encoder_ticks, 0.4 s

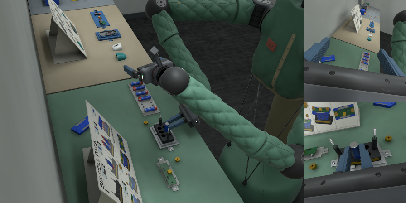R joints 101 16 -125 119 -159 95 128, 743 30 848, 93 -13 -35, -13 -99 0, 20. L joints 72 32 -44 88 116 -64 142, 886 44 1215, 7 -96 -25, -100 -8 1, 110. Torso joints 575. Base. Camera 1331 958 1886, -36 -68 -64, -89 46 2
3197,2227,624,3406,238,3126,3503,20,2869,2408,1552,3046,3373,1325,3659,110,575,0,0,2048

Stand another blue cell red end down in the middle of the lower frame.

3235,2253,650,3434,279,3115,3473,20,2869,2408,1552,3046,3373,1325,3660,110,574,0,0,2048
